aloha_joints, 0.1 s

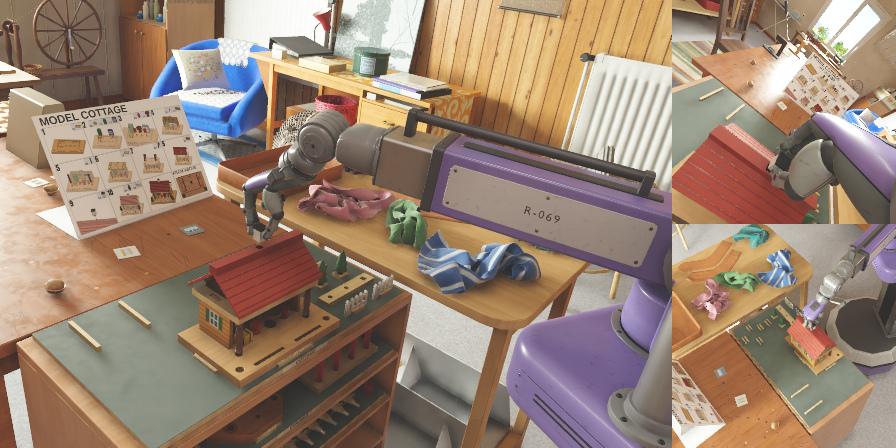R joints -39 93 58 -10 -57 17, 562 402 228, 0 0 -100, 91 42 0, 13, tips 15 33 121, 24 62 122, 6 61 122, -8 28 65, -17 31 57. Torso joints 653. Base. Camera -299 714 692, 80 -42 -43, -42 -90 10
[-0.683, 1.619, 0.058, -0.174, -0.993, 0.301, 0.14, 0.015, 0.033, 0.121, 0.024, 0.062, 0.122, 0.006, 0.061, 0.122, -0.008, 0.028, 0.065, -0.017, 0.031, 0.057, 0.653, 0.000, 0.000, 0.000]

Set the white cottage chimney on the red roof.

[-0.675, 1.612, 0.060, -0.152, -0.988, 0.276, 0.00, 0.017, 0.046, 0.117, 0.023, 0.055, 0.121, 0.006, 0.055, 0.119, -0.008, 0.028, 0.064, -0.016, 0.031, 0.057, 0.653, 0.000, 0.000, 0.000]
